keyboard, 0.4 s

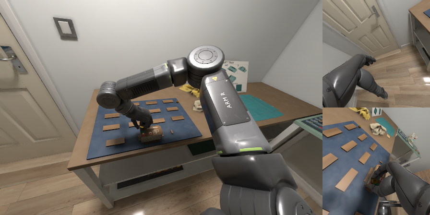R -52 396 351, 0 100 0, 94 0 33, 18, tips 15 30 124, 24 63 126, 7 63 125, -10 43 56, -22 41 51. L -554 182 -104, 0 100 0, 61 0 -80, 96, tips 15 12 123, 21 -106 124, 4 -106 125, -13 -107 122, -28 -104 102. Base. Head -38 30. Camera 471, 7 61 79, 99 -11 0

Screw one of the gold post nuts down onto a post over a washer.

R> d1 w1 q17 z3 thumb 0 -1 0 ring 0 -1 6 little 1 -2 6
